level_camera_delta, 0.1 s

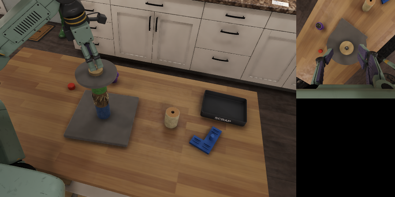R -174 474 606, 14 99 8, 42 1 -91, 70. Base. Camera 806, 3 74 67, 100 -4 0

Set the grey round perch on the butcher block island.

R503503497499501500500 B500500500
